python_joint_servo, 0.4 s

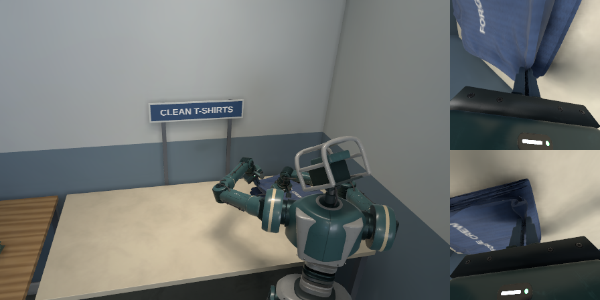R joints 87 -19 -94 55 -101 72 -145, 485 211 916, 23 18 -96, -66 75 -1, 6. L joints 64 54 -59 76 83 -65 59, 613 337 918, 43 -30 -85, -57 65 -51, 4. Torso joints 381. Base. Camera -1146 180 2045, 87 18 -46, 22 -98 3
right.servo_j([1.512, -0.332, -1.646, 0.959, -1.766, 1.254, -2.530])
right.gripper.move(0.006)
left.servo_j([1.110, 0.936, -1.034, 1.319, 1.446, -1.129, 1.023])
left.gripper.move(0.004)
torso.move(0.381)
base.move(0.000, 0.000, 0.000)

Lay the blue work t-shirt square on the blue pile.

right.servo_j([1.472, -0.357, -1.672, 0.944, -1.784, 1.216, -2.528])
right.gripper.move(0.005)
left.servo_j([1.040, 0.966, -1.008, 1.304, 1.515, -1.080, 0.946])
left.gripper.move(0.000)
